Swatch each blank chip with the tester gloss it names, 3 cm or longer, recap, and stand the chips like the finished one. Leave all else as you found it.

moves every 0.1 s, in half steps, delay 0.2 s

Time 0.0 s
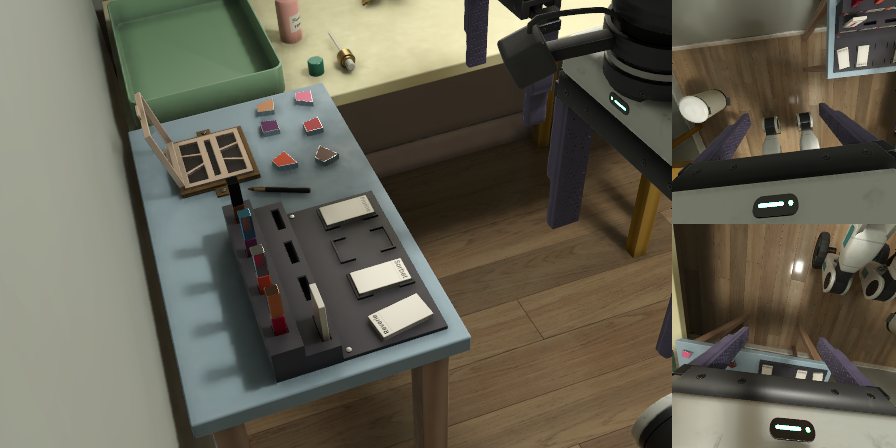C543 R538636448500600500533500406128e588572504 L541612349500600500467500594128e590557294

hold
R500494500 L500494500
R500480500e500482500 L500480500e500482500
R500464500e500464500 L500464500e500464500
R500456500e500456500 L500456500e500456500
R500456500e500456500 L500456500e500458500
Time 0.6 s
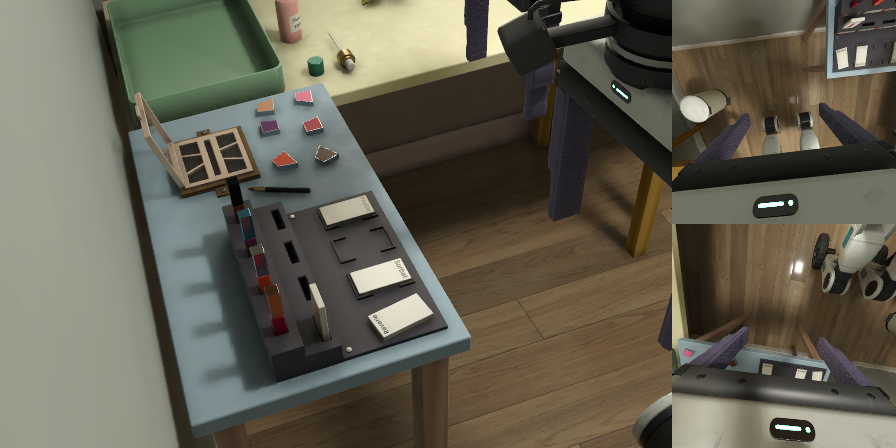C543 R538634448500600500533500406128e588571504 L541610349500600500467500594128e590555294

R500464500e500460500 L500464500e500460500
R500478500e498474500 L500478500e500472498
hold
hold
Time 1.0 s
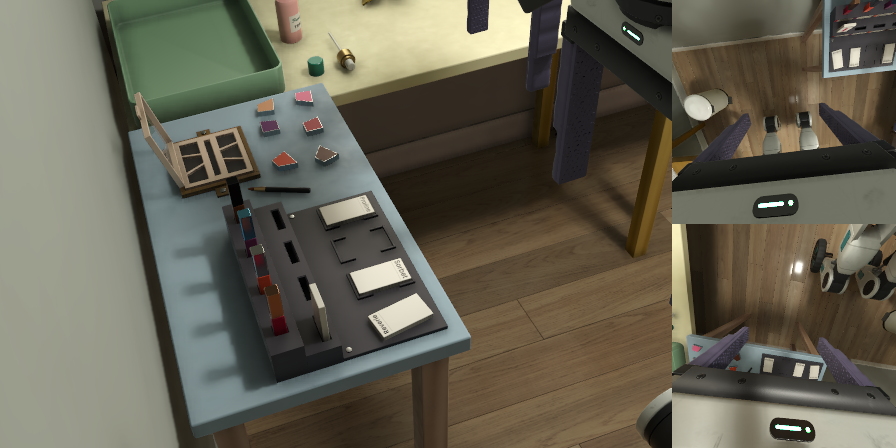C543 R538624448500600500533500406128e588561504 L541600349500600500467500594128e590546294

hold
hold
hold
B509500500
B523500500
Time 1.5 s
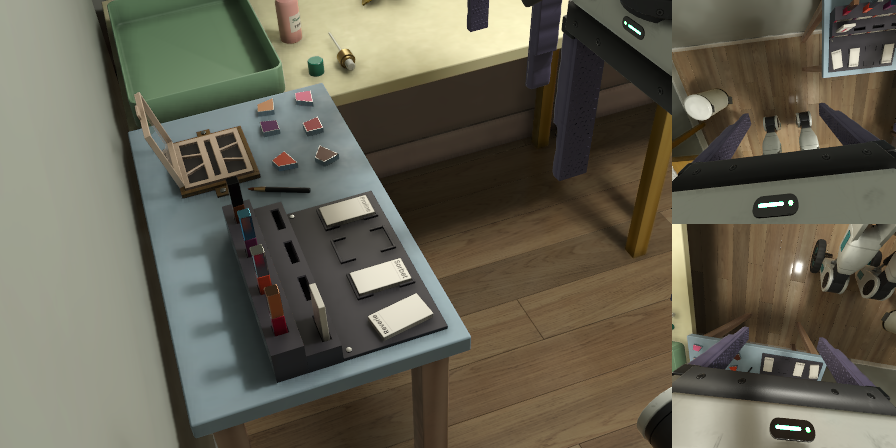C543 R538624448500600500533500406128e588560504 L541599349500600500467500594128e590544294

B537500500
B542500500
B537500500
B524500500
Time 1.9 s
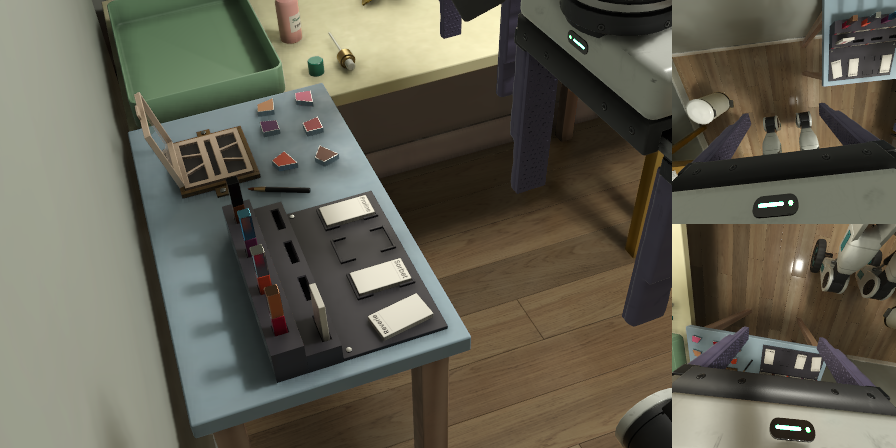C543 R530623445500600500533500406128e580560501 L532599346500600500467500594128e582544291

hold
hold
hold
hold
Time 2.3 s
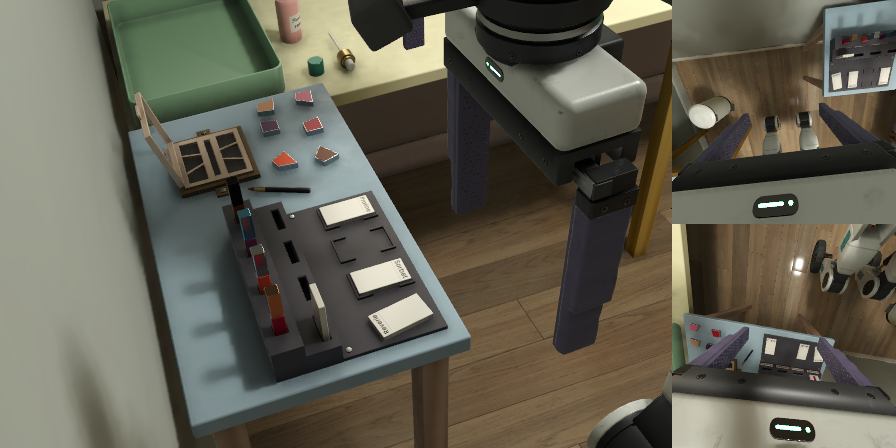C543 R519624441500600500533500406128e569560497 L521600342500600500467500594128e571544287

hold
hold
hold
hold
R498504500498502500500
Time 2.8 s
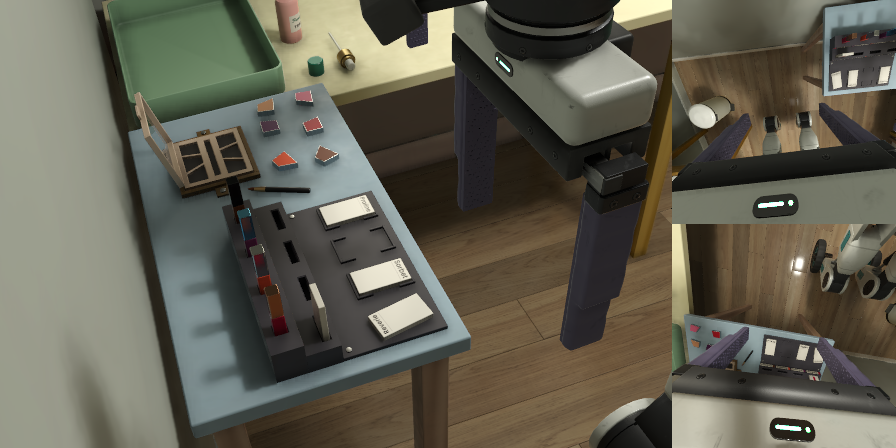C543 R519624442500600500533500406128e569560498 L522599342500600500467500594128e572544287

R498508502496504500500
R496510500494506499500e499528506
R494514497492508497500e497536508
R493520493490508497500e492548505
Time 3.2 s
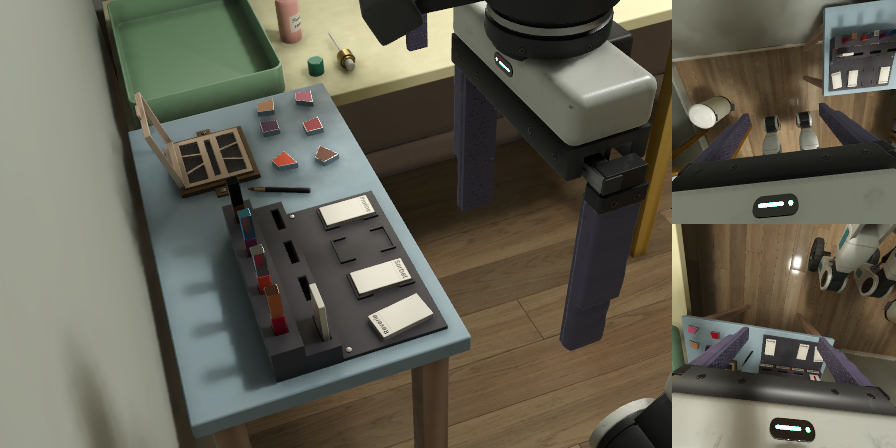C543 R519625442500600498531498405128e570561498 L522599342500600500467500594128e571544287

R493524489490506497500e492550505
R492526481490506495500e482556500
R488528471488504495500e472558494
R487530463490502495500e467562489
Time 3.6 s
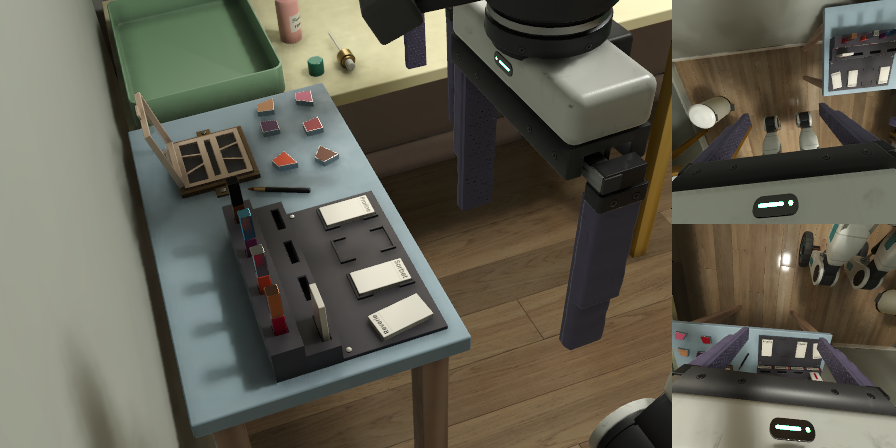C543 R517629440502599490526490404128e568571500 L522599342500600500467500594128e571544287

R486526455492500495500e458558480
R485522444494496496500e450550472
R483518438496492498500e447544465
R483514436498490498500e443534459
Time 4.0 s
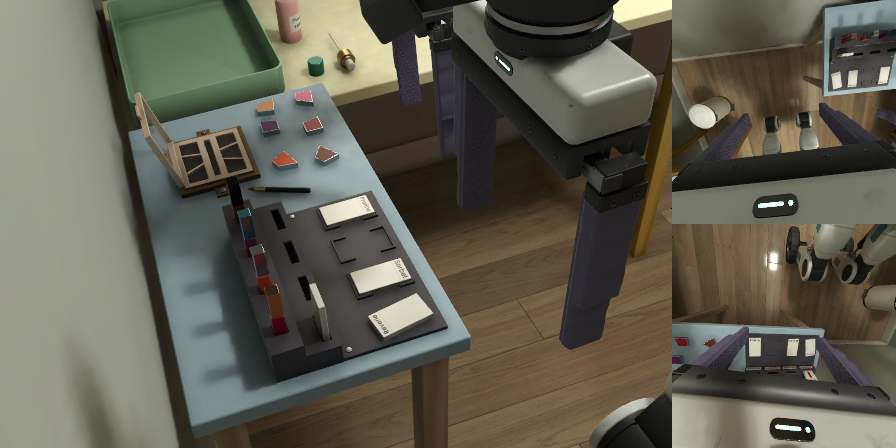C543 R514635431506598483524482405128e561584497 L522599342500600500467500594128e571544287

R483510436502488500500e440522453
R483504438506486503500e440508451
R483498442510486505500e444498451
R482492448509488507500e448490449
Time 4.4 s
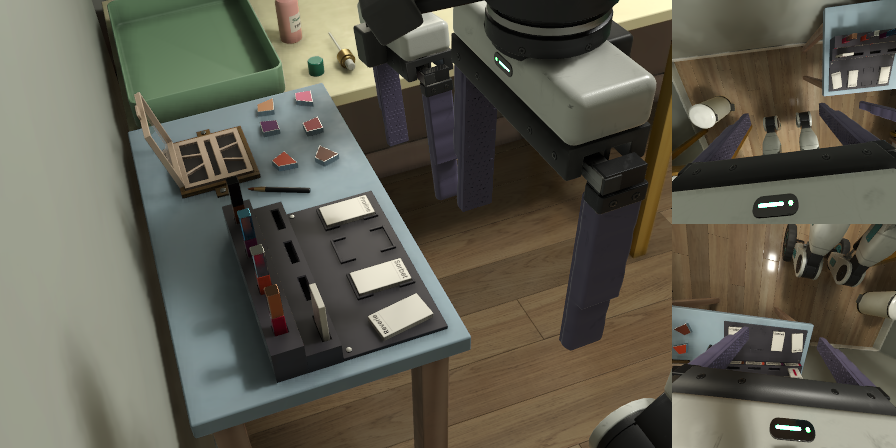C543 R510638417509598484532482407128e548592487 L522599342500600500467500594128e571544287

R484490456511490509500e456486454
R485490465511490509500e465482463
R488490471509492507500e471482465
R490492479507494507500e478484472
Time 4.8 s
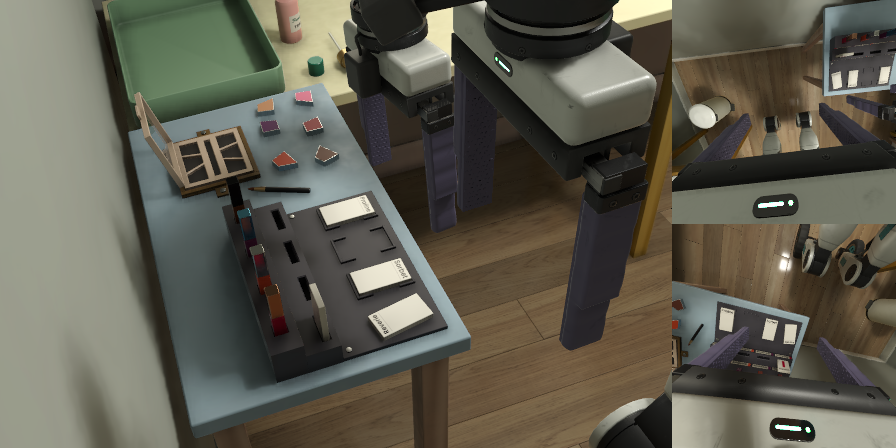C543 R507637406505600494542492409128e536591476 L522599342500600500467500594128e571544287

R491494485505494506500e486486481
R495494492504496504500
hold
hold
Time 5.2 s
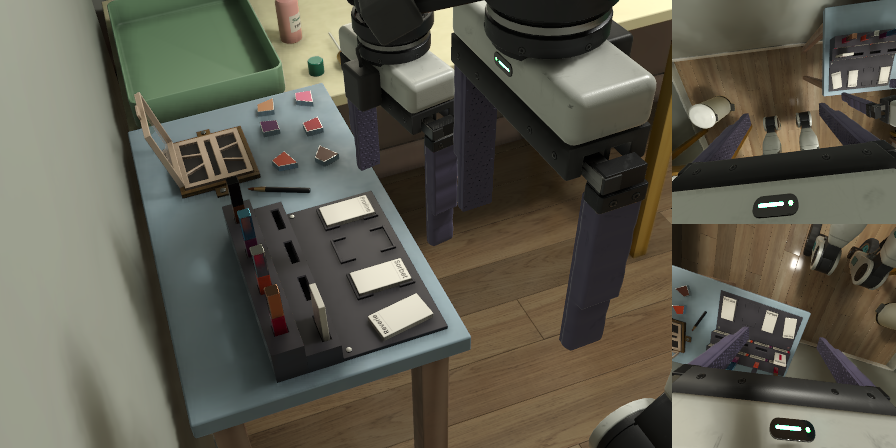C543 R504635401500600500546500411128e531587470 L522599342500600500467500594128e571544287

R499520494500500500460
R495544486500500500460
R492568477500500500460
R490586475500500500460
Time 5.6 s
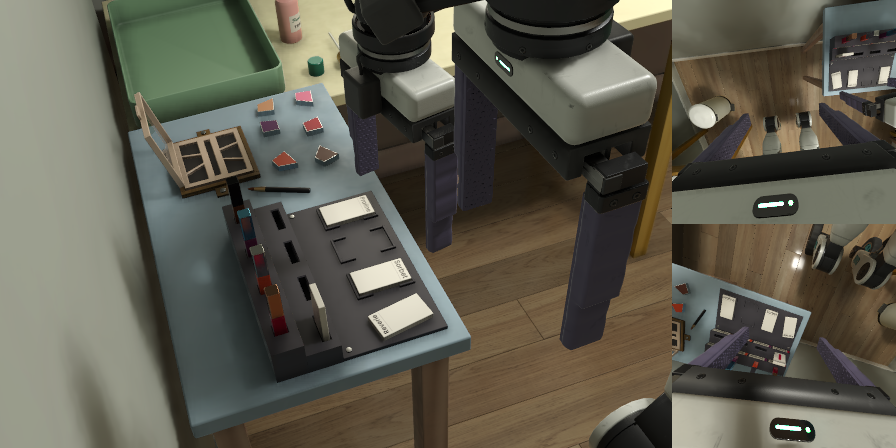C543 R504636401500600500546500411128e530587469 L522599342500600500467500594128e571544287

R492596477498502500460
R494594481498502500471
R497576490
R498552496
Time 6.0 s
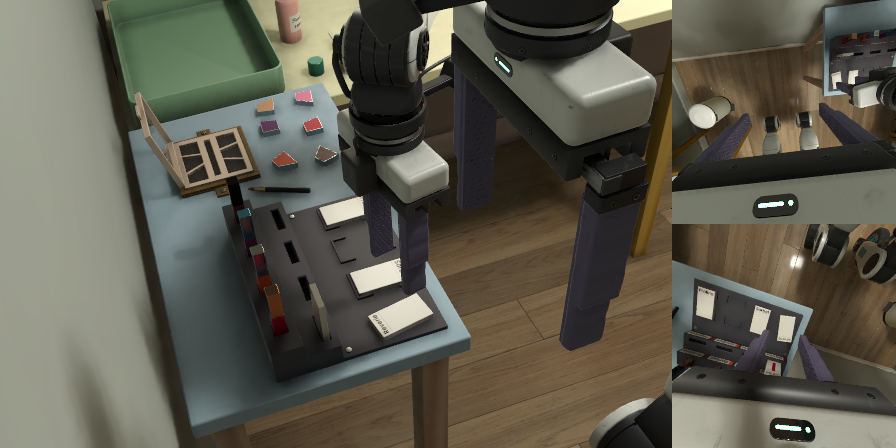C543 R502657395501600500545500411047e529595465 L522599342500600500467500594128e571544287

R500526498e500502500
R500508500
R500500500
R500500500
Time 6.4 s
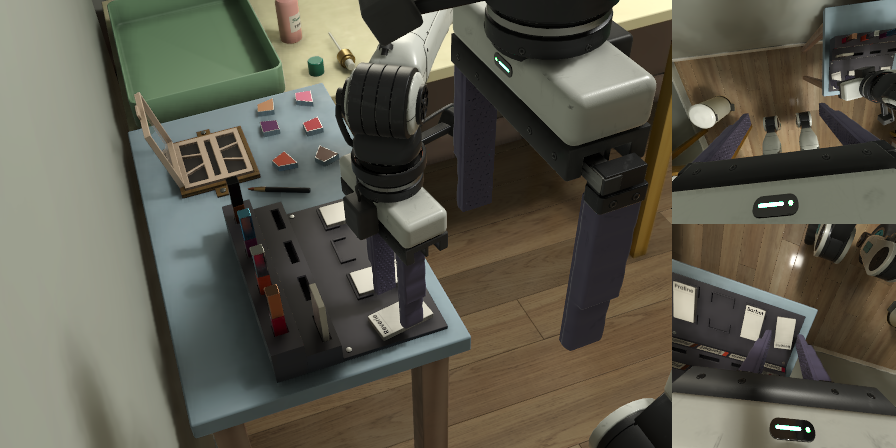C543 R502667394501600500546500411046e530599464 L522599342500600500467500594128e571544287

hold
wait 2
R500512500
R502522500
R502526500500498500500
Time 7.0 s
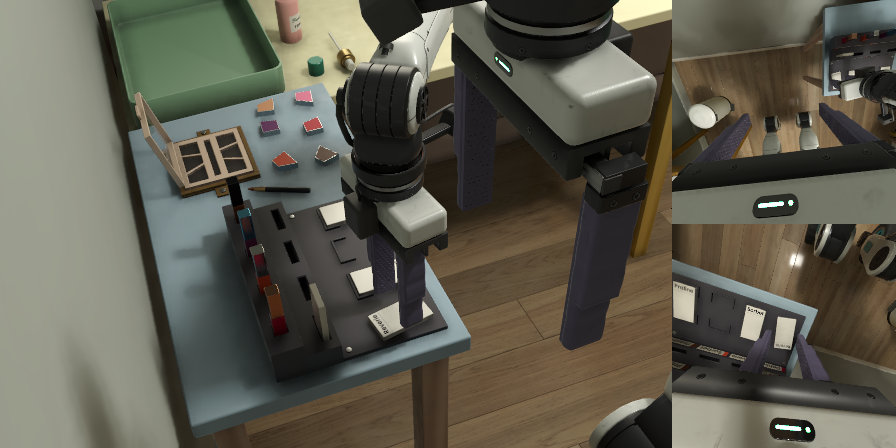C543 R502667394500600500545499411046e530599464 L522599342500600500467500594128e571544287

R502524500
R500516500
hold
R500500500
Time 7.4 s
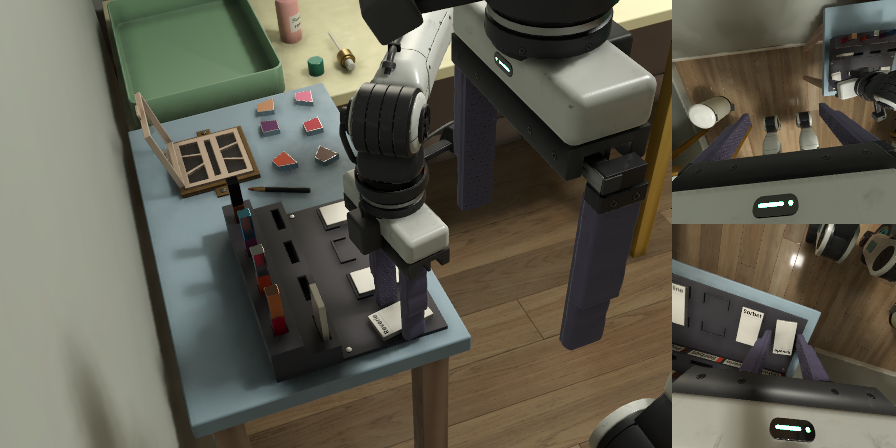C543 R502672394500600500546500411046e530601464 L522599342500600500467500594128e571544287

hold
R500500500500500500485
hold
hold
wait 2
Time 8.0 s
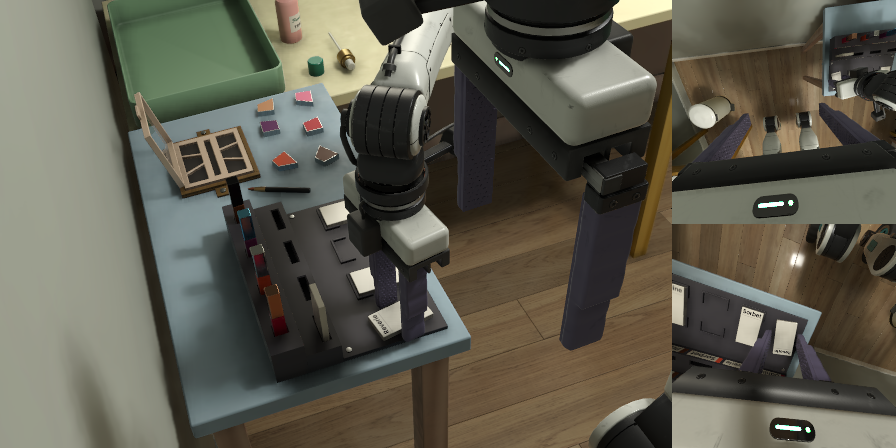C543 R502673394500600500546500411046e530601464 L522599342500600500467500594128e571545287

hold
R500498500500500500495
R500480500500502500500
R498462504500504500500
R489462533500506500500
R480474567500510500500
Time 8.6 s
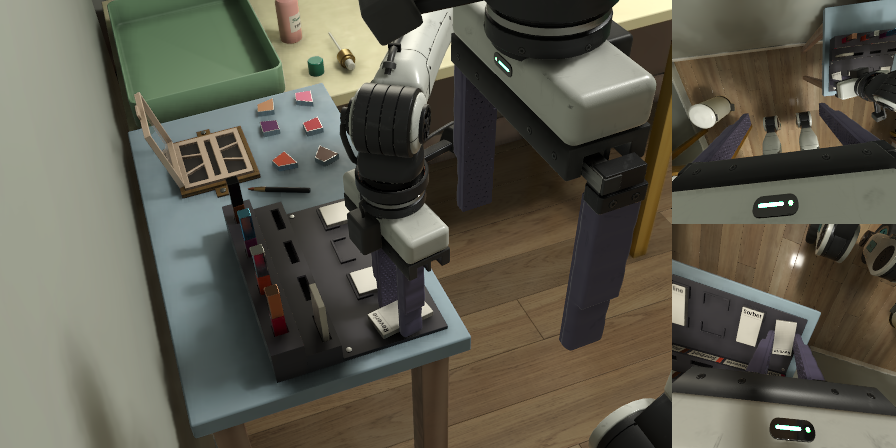C543 R502671394500600500546500411035e530601464 L522599342500600500467500594128e571545287

R473488584500514500500
R472498592500514500500
R472502594502512500500
R472506588502512500500
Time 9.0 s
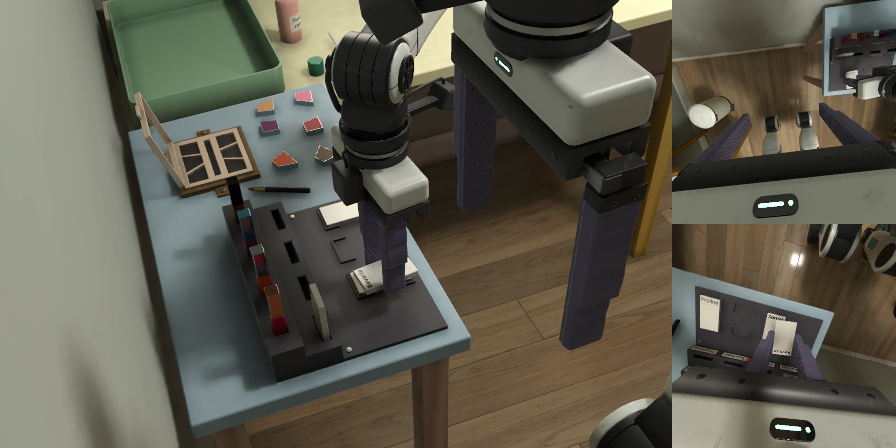C543 R498665407500600500539500408035e535597473 L522599342500600500467500594128e571545287

R481520557500510500500
R494532522
R498524504502502500500
R500510500
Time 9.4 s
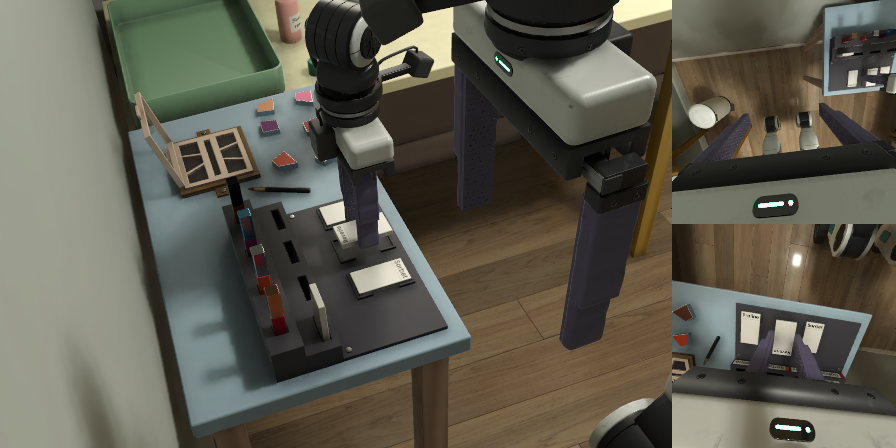C543 R493667424500600499531499405035e542594482 L522599342500600500467500594128e571545287

hold
hold
R500500500
hold
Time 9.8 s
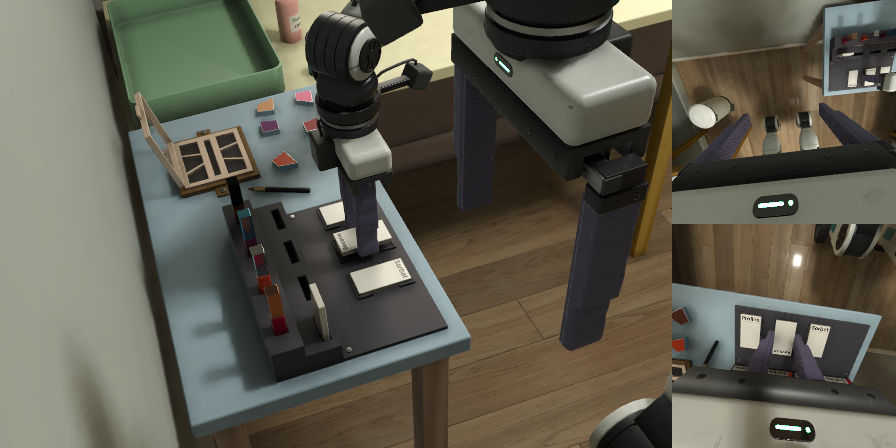C543 R493670425500600500530500405035e541595481 L522599342500600500467500594128e571545287

hold
R500504500
R500510500
R500512500
R500510500
R500506500
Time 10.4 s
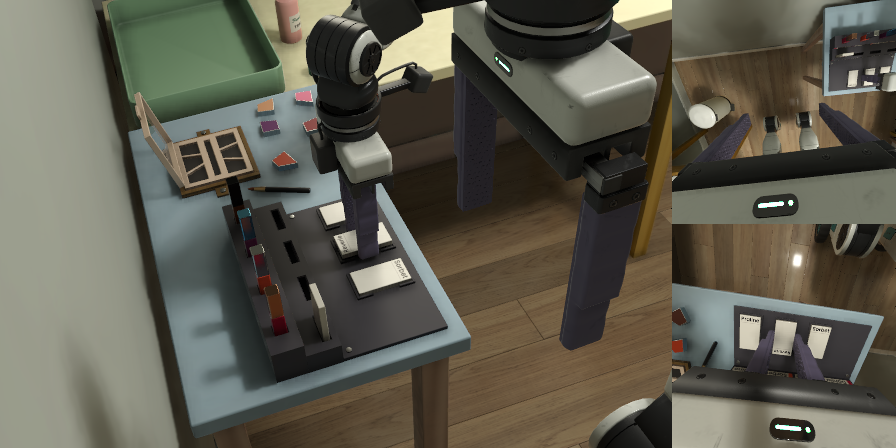C543 R493672425500600500530500405035e541596481 L522599342500600500467500594128e571544287

hold
hold
R500502500500500500512
hold
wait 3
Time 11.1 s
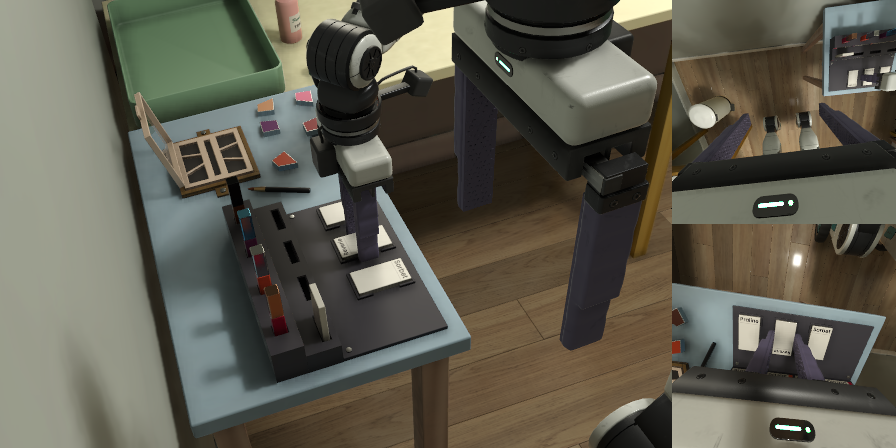C543 R493673425500600500530500405035e542596481 L522599342500600500467500594128e571545287

hold
R500488500500502500500e498486502
R498466498500506500500e498484502
R491438491500524500500e494486497
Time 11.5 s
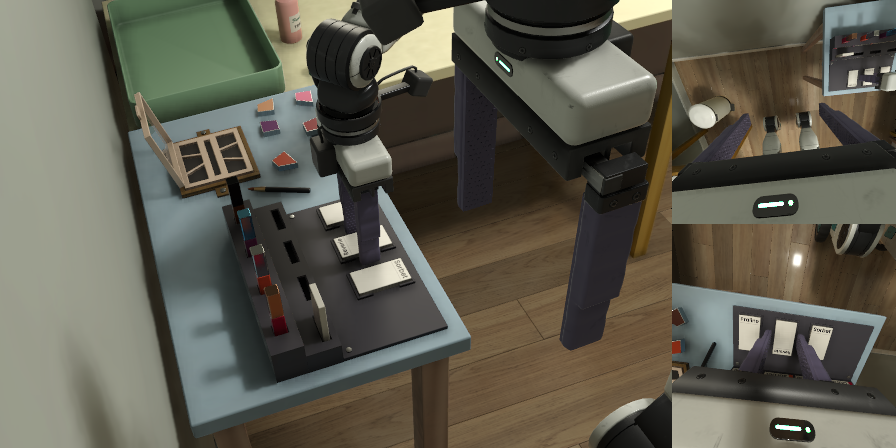C543 R493673425500600500530500405047e542596481 L522599342500600500467500594128e571545287

R481418482500556500500e483484487
R470408473500580500500
R463410467500588500500
R454428456500588500500
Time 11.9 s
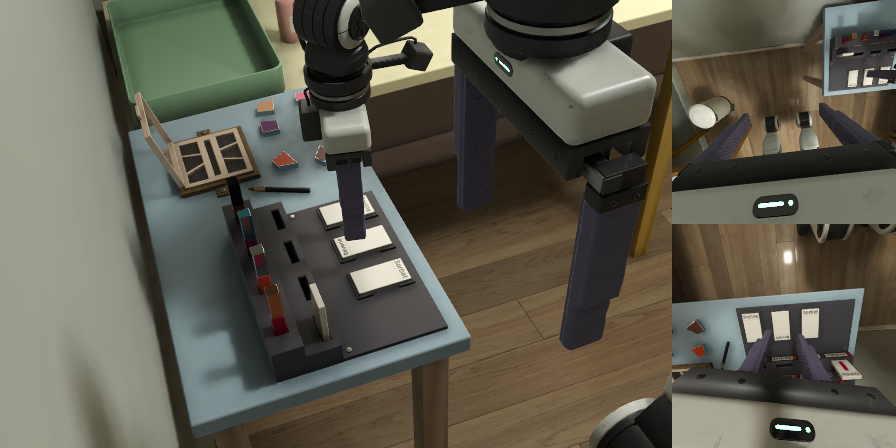C543 R491660423500600500508500400047e540592480 L522599342500600500467500594128e571544287

R440448447500588500500
R431468438500588500500
R426482431500588500500e450488405
R435498440500578500500
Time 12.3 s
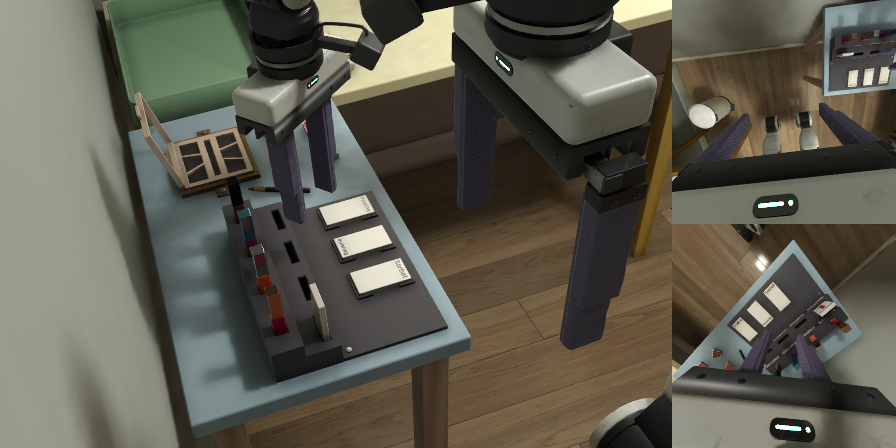C543 R478643412500600500437500422047e530590468 L522599342500600500467500594128e571544287

R453512460500560502500
R474518478500540504500
R489512491500520502500
R496504498500506502500
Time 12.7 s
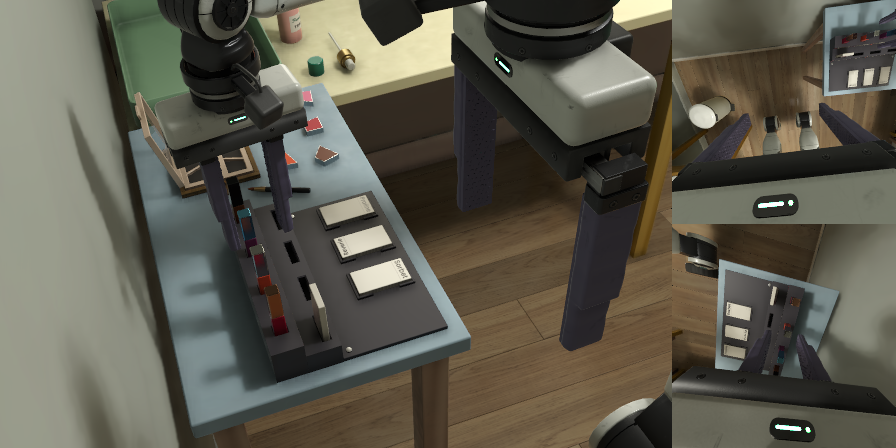C543 R466643401501600500406501465047e522589450 L522599342500600500467500594128e571544287

R498502500
hold
hold
hold
hold
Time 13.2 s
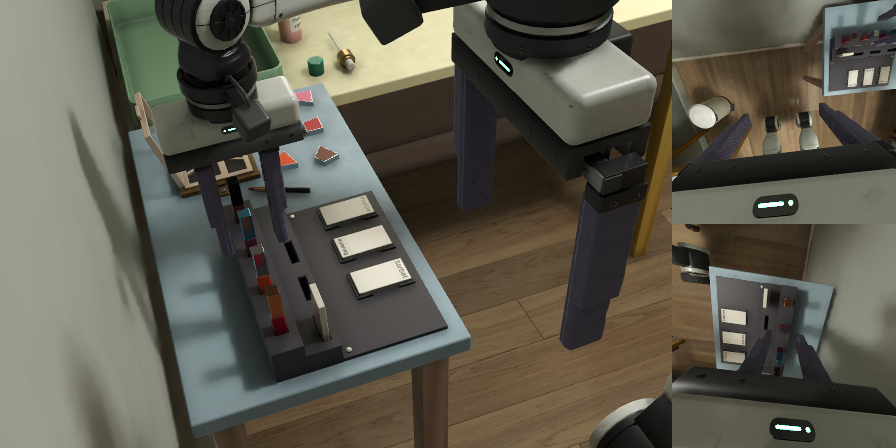C543 R465644400500600500404500470047e521589449 L522599342500600500467500594128e571544287

R502518500500500500479
R502538500
R500544502
R500540502
R502524500
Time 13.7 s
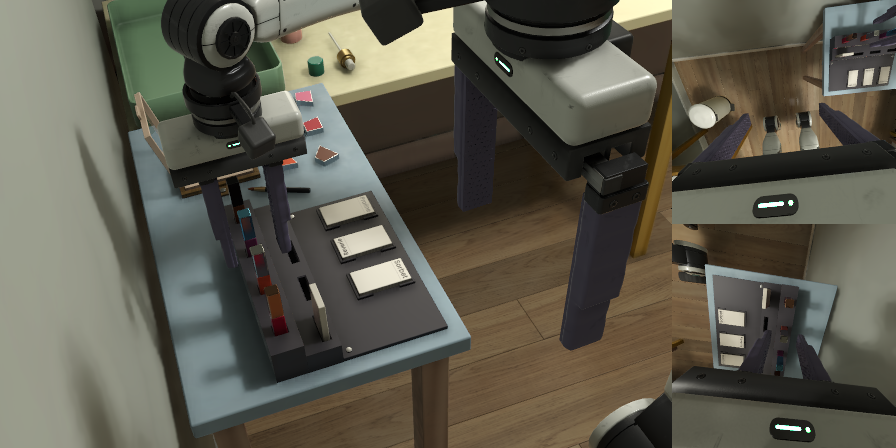C543 R465650400500600500404500470047e522591449 L522599342500600500467500594128e571544287

hold
R500500500
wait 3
R500500500500500500482
hold
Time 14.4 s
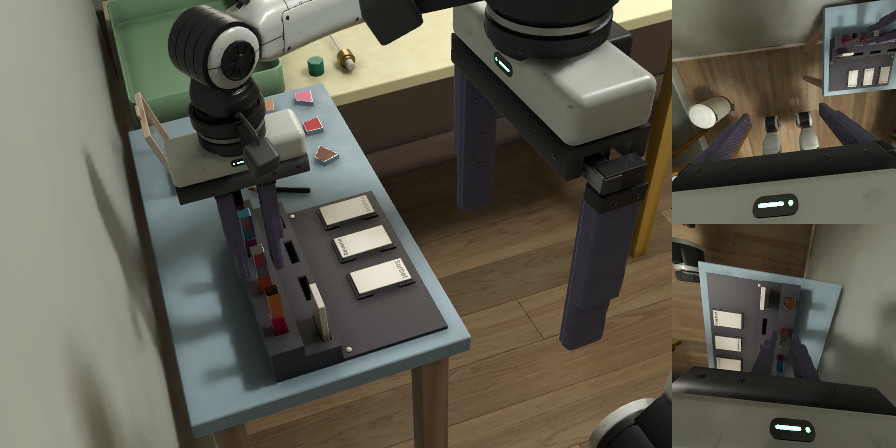C543 R465654400500600500404500470026e522594449 L522599342500600500467500594128e571544287

hold
hold
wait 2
R500500500500476500500
R500500500500432500500
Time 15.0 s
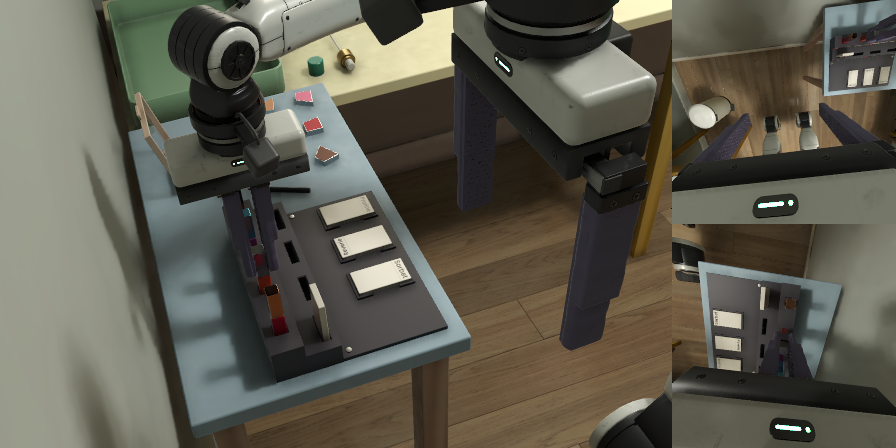C543 R465654400500600500404500470013e522594449 L522599342500600500467500594128e571544287

R500500500500402500500e496486500
R500500500500392500500
R502500500500390500500
R502500500500392500500
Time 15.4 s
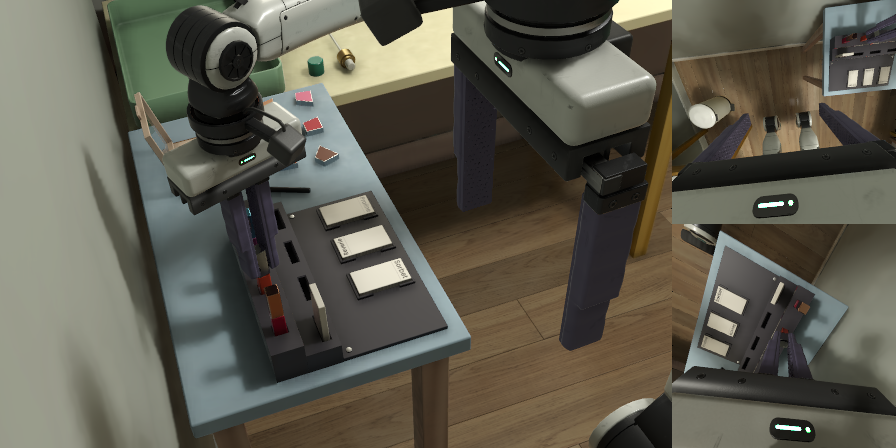C543 R465654400500600500426500433013e522593449 L522599342500600500467500594128e571544287

R502500500500392500500
R502500500500392500500
R502500500502392500500e498490500
R502500500502394498500
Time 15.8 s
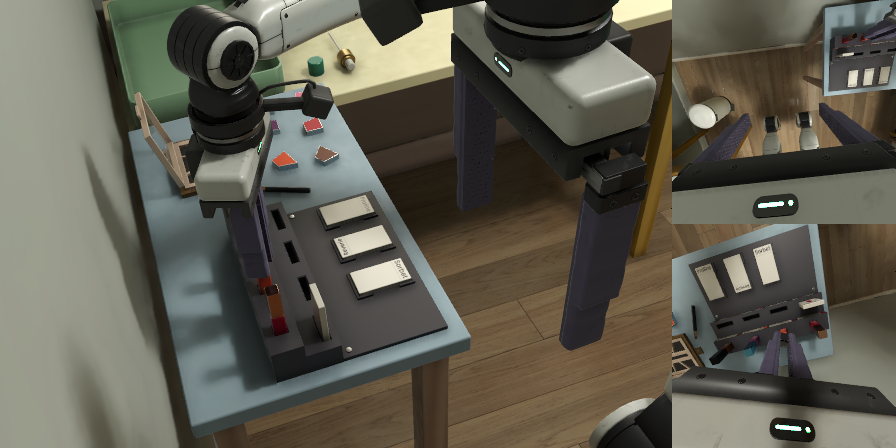C543 R465654400500600499500499400013e522592450 L522599342500600500467500594128e571544287

R500500500500394498500
R502500500500392498500
R502500502500392500500
R502500502502392500500e500490502
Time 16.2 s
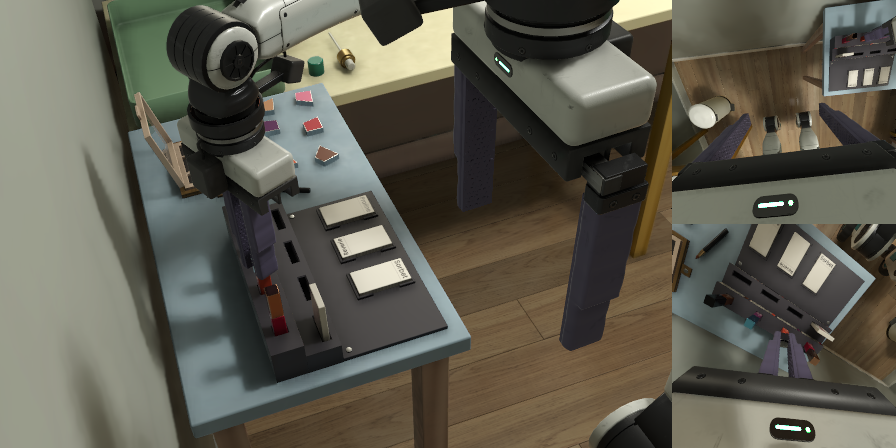C543 R465654400500600500573500432013e522591450 L522599342500600500467500594128e571544287

R500500502502394500500
R500500502502394500500
R500500502500392500500
R500500502500392500500
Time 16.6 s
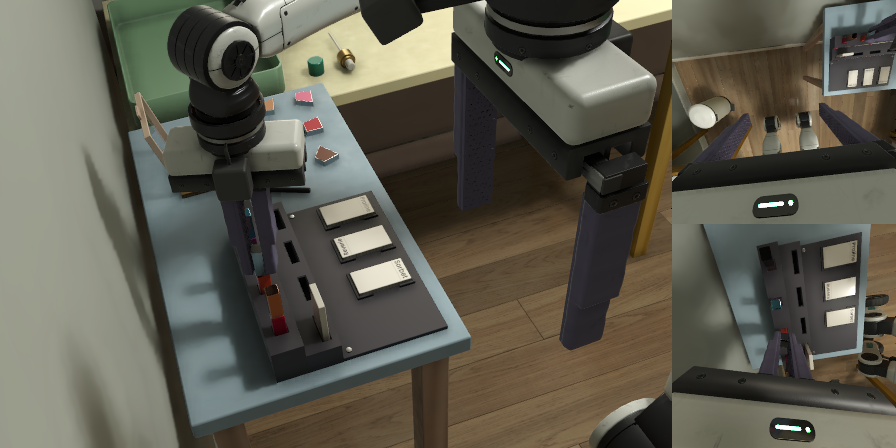C543 R465654400500600500600500507013e522589450 L522599342500600500467500594128e571544287

R500500502502394500500
R500500502502394500500e498492498
R500500502502392500500
R500500502500392500500
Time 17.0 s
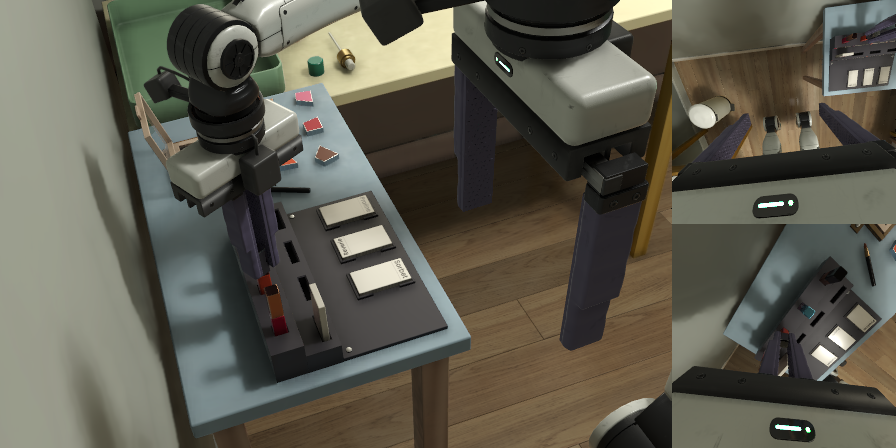C543 R465654400500600499563500578013e522589450 L522599342500600500467500594128e571544287

R500500502500392500500
R498500502500392500500e500490502
R498500500500418500500
R500500500502462500500
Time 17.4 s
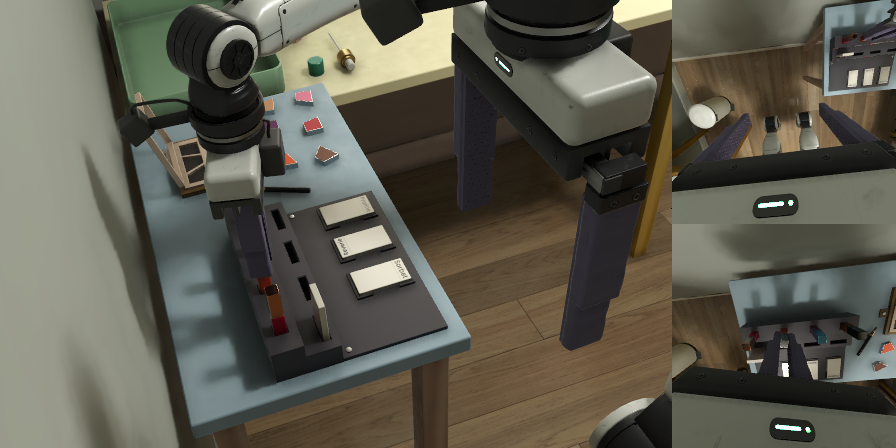C543 R466654400500600500485501599013e522588450 L522599342500600500467500594128e571544287

R500500500
hold
R500500500500500500500
hold
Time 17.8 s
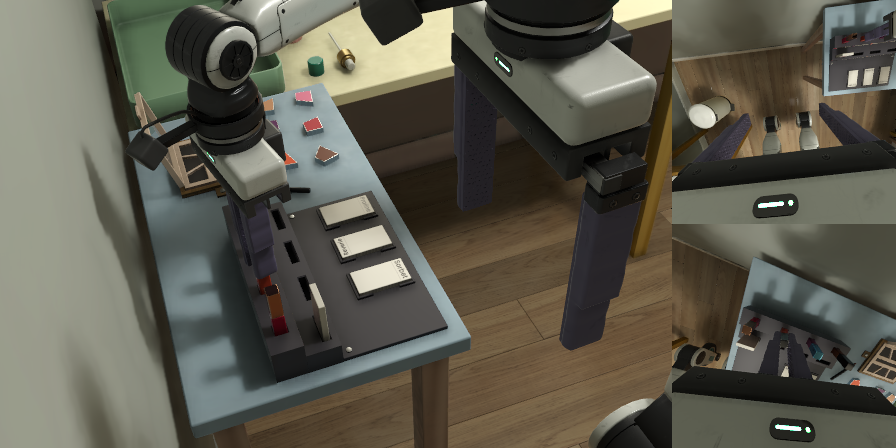C543 R465654400500600500450500586013e521587450 L522599342500600500467500594128e571545287

R500500500500500502513
hold
R500500500500500500500
hold
hold
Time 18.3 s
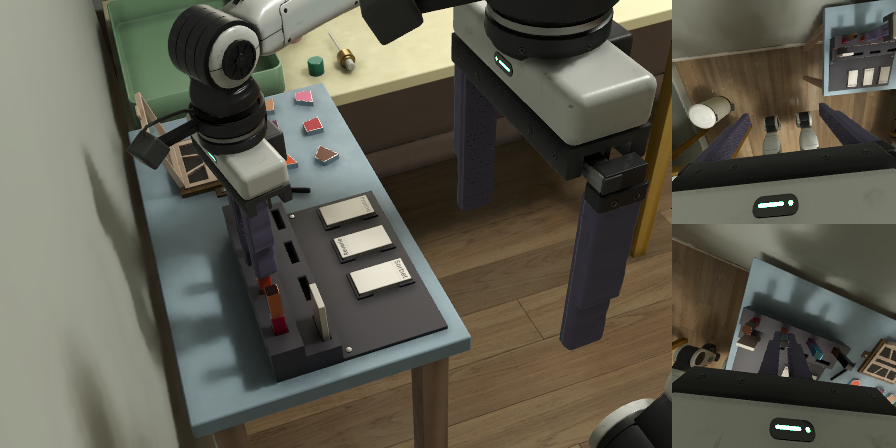C543 R465654400500600500450500586013e521587450 L522599342500600500467500594128e571545287

hold
R500500500500524500500
R500500500500566500500
R500500500500592500500
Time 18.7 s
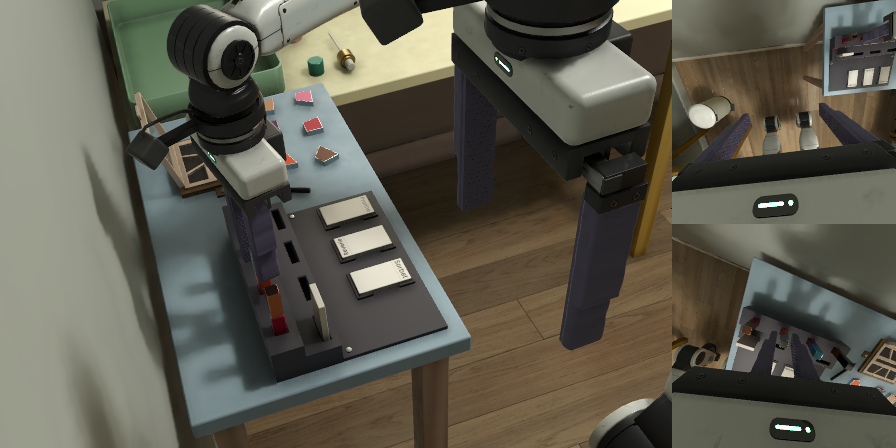C543 R465654400500600500452500588026e521587450 L522599342500600500467500594128e571545287

R500500500500600500500
R500500500500602500500
R500500500500602500500e500498500
R500500500500602500500
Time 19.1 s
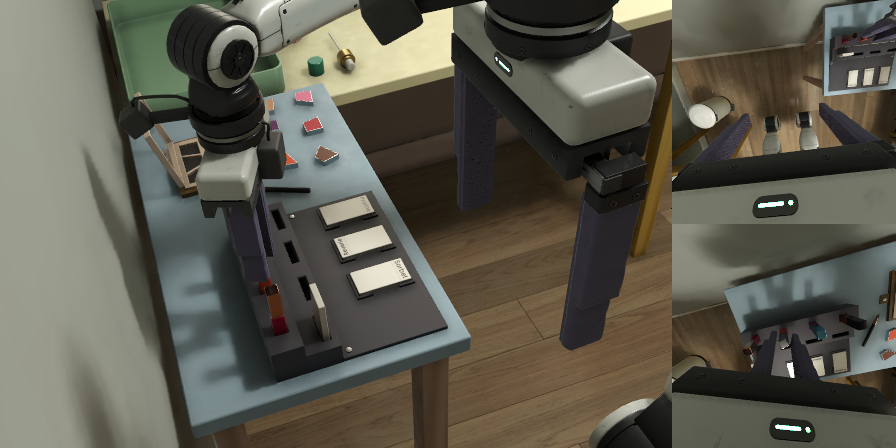C543 R465654400500600500519500598026e521588450 L522599342500600500467500594128e571545287

R500500500500604500500
R500502500500604500500
R500500500500602500500
R500498500500602500500e500500500
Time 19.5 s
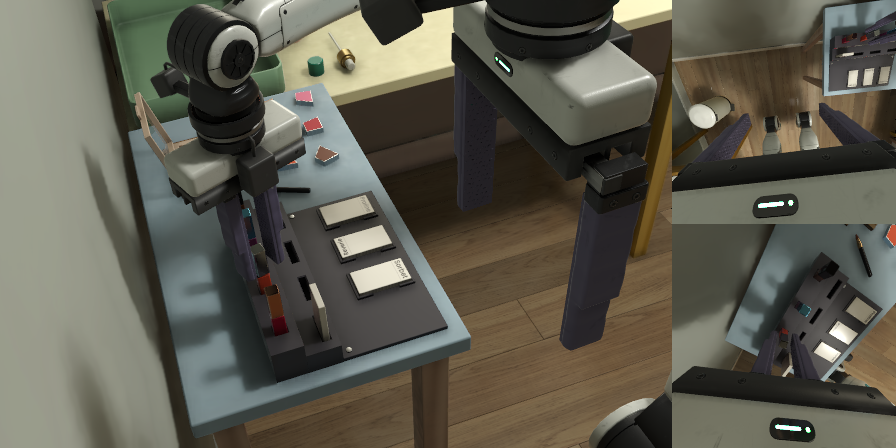C543 R465654400500600500577500564026e522589450 L522599342500600500467500594128e571544287

R500500500500602500500
R500500500500602500500
R500500500500602500500
R500500500500602498500e498498496
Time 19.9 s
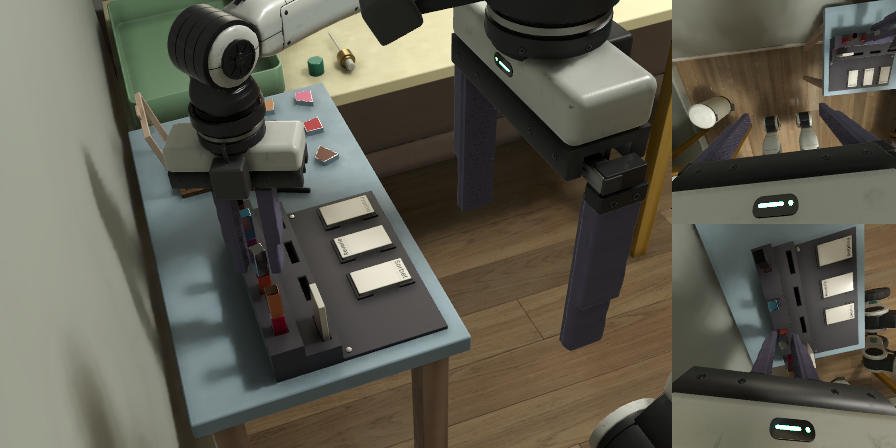C543 R465654400500600500598500481026e522590450 L522599342500600500467500594128e571544287

R500500500500602498500
R500500498500578500500
R500502500500538500500
R500500500
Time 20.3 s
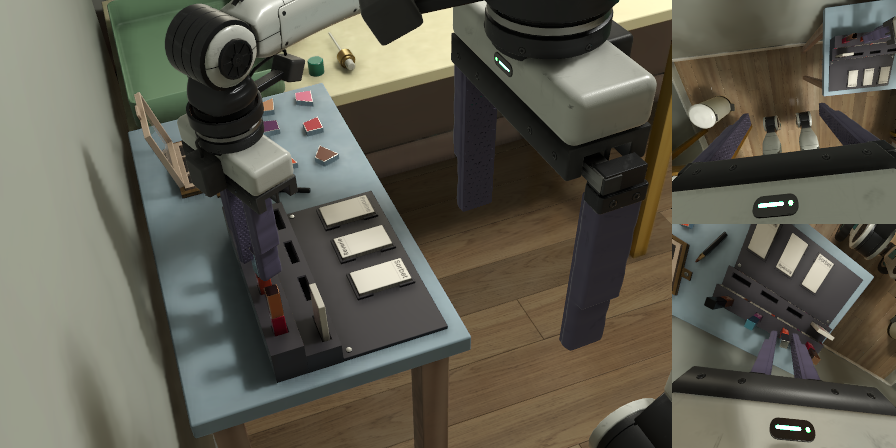C543 R465654400500600500558500419026e522590450 L522599342500600500467500594128e571544287

hold
hold
R500500500500498500483
hold
hold
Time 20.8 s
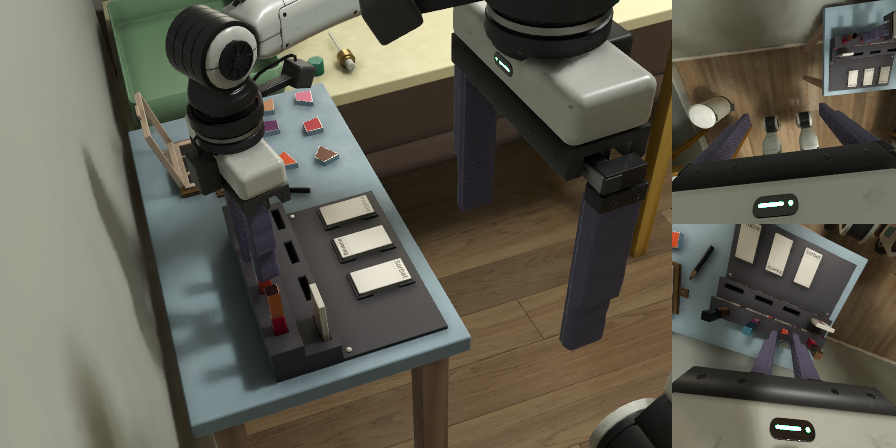C543 R465654400500600500550500413026e522591449 L522599342500600500467500594128e571544287

hold
hold
hold
R500500500500476500495
R500498500500434500500
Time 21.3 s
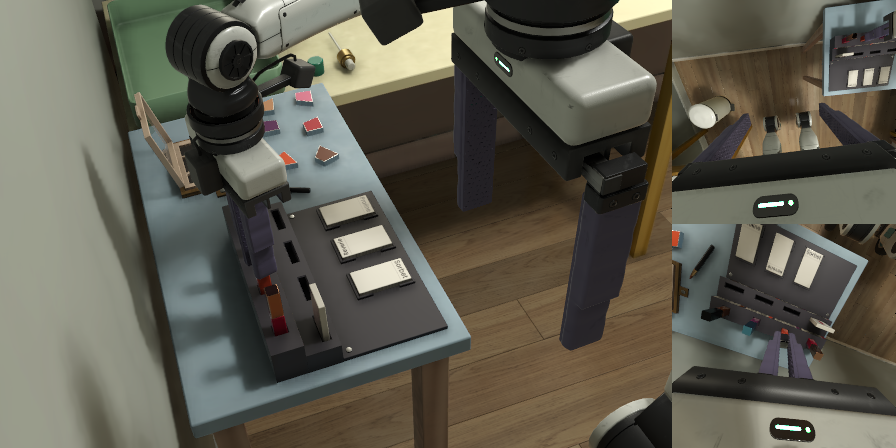C543 R465654400500600500551500414013e522591449 L522599342500600500467500594128e571544287

R500498500500406500500
R500498500500398500500e502492504
R500498500500396500500
R500500500500396500500
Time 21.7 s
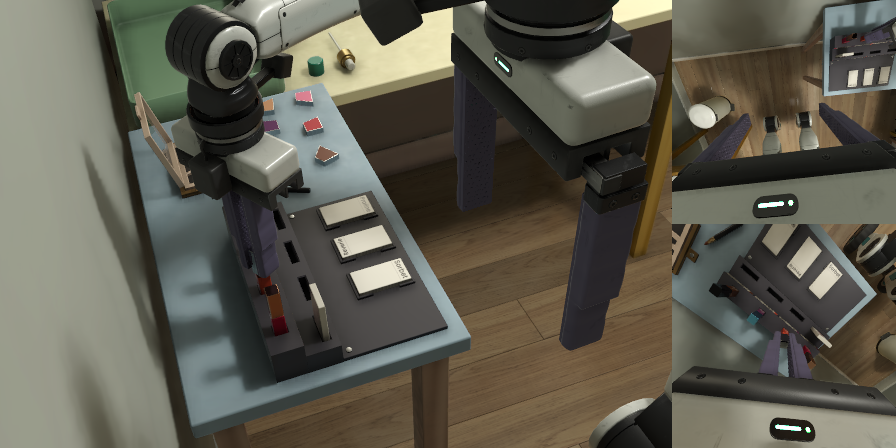C543 R465654400500600500582500443013e522591449 L522599342500600500467500594128e571544287

R500500500500396500500
R500500500500396500500e500492502
R500500500500396500500
R502500500500396500500
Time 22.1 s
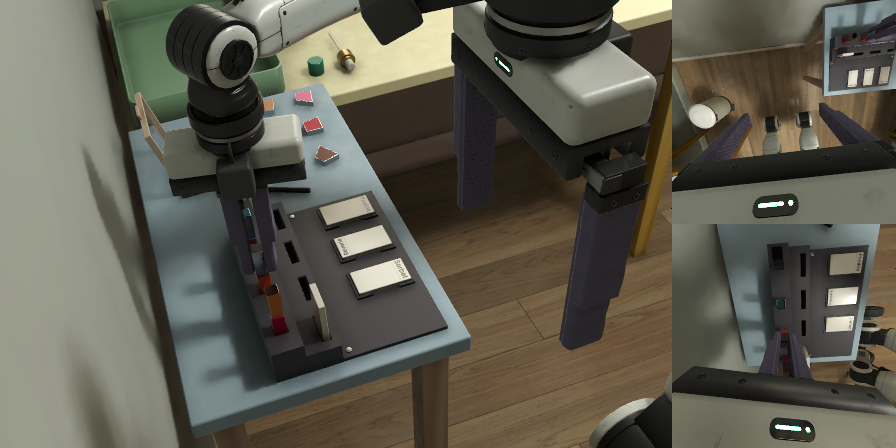C543 R465653400500600500598500519013e521590450 L522599342500600500467500594128e571544287

R502500500500396500500
R502500500500396500500
R502500500500396498500e500494500
R502500500500396498500
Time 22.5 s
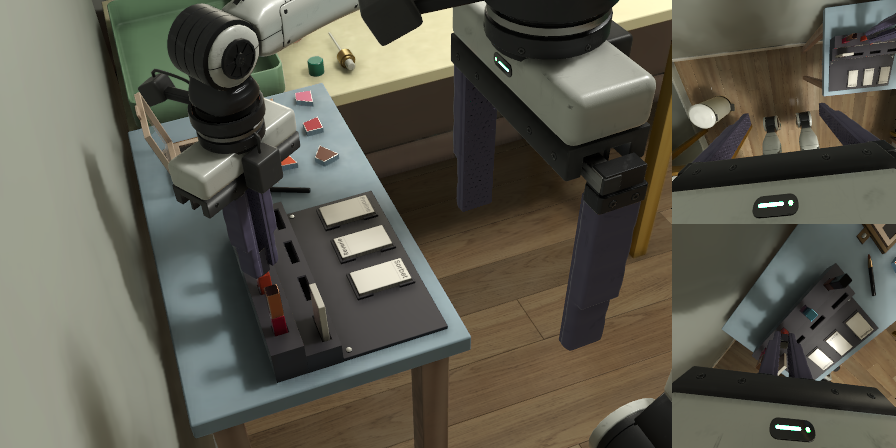C543 R465653400499600500555500583013e522589450 L522599342500600500467500594128e571544287

R502500500500396498500
R502498500500396500500
R502490502500424500500
R500472502500472498500e498482498
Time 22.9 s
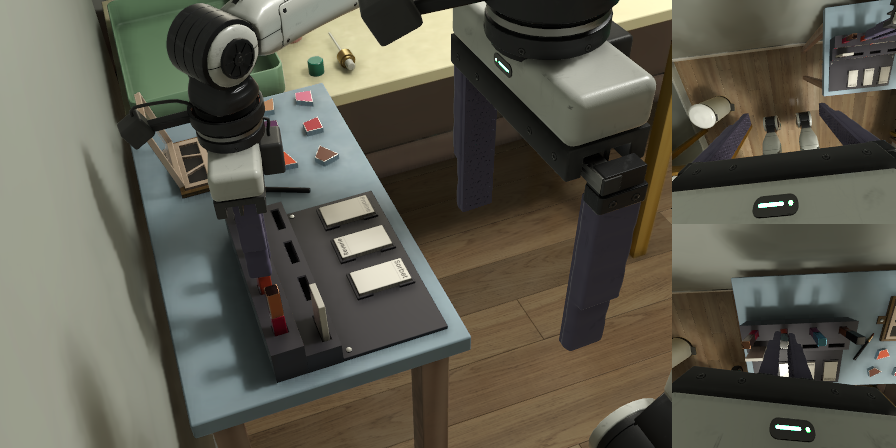C543 R465653400500600500479500598013e521588450 L522599342500600500467500594128e571544287

R498458500500510500500e496472498
R500452500502530500500e498476498
R502454500500534500500
R500458500500532500500
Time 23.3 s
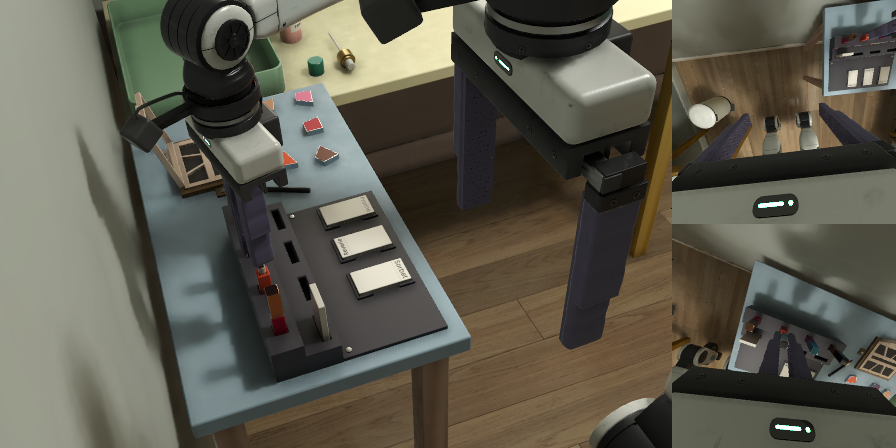C543 R465649400500600499450501586013e521585450 L522599342500600500467500594128e571544287

R500468500500524500500
R500484500500512500500
R500496500500504500500
R500500500
